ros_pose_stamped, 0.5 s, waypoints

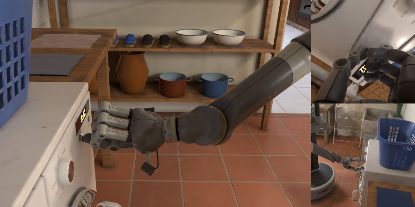R 731 195 762, 76 62 -18, -20 49 85, 0, tips 0 0 176, 30 14 132, 0 15 133, -30 14 132. Camera 152 557 1146, 65 -64 -40, -70 -71 1
pose: {position: {x: 0.7313, y: 0.1953, z: 0.7624}, orientation: {x: 0.134, y: 0.756, z: 0.484, w: 0.418}}
gripper: {position: 0.0000}
thumb: {thumb_x: 0.0000, thumb_y: -0.0001, thumb_z: 0.1764}
index: {index_x: 0.0303, index_y: 0.0141, index_z: 0.1321}
middle: {middle_x: 0.0000, middle_y: 0.0149, middle_z: 0.1327}
ring: {ring_x: -0.0303, ring_y: 0.0141, ring_z: 0.1321}

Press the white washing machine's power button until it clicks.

pose: {position: {x: 0.6687, y: 0.1316, z: 0.7621}, orientation: {x: 0.134, y: 0.756, z: 0.484, w: 0.418}}
thumb: {thumb_x: 0.0000, thumb_y: -0.0006, thumb_z: 0.1758}
index: {index_x: 0.0303, index_y: 0.0144, index_z: 0.1326}
middle: {middle_x: 0.0000, middle_y: 0.0152, middle_z: 0.1327}
ring: {ring_x: -0.0303, ring_y: 0.0144, ring_z: 0.1326}
